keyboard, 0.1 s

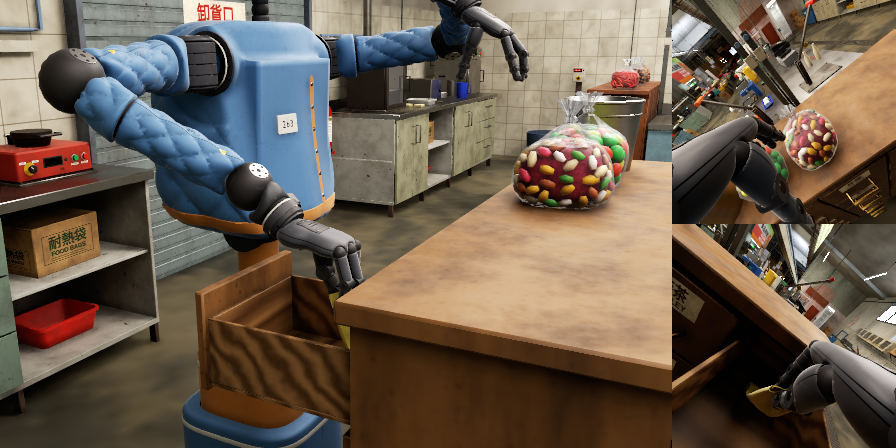R 13 357 929, 24 96 -13, 84 -27 -46, 0, tips 17 37 125, 24 51 125, 6 50 126, -13 48 121. L 310 55 1401, 0 100 0, -88 0 48, 96, tips 17 13 122, 29 -106 123, 6 -107 125, -18 -107 121. Camera 1328, 0 25 97, 100 1 0

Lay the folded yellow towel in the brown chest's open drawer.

R> a12 f14 w7 i2 j4
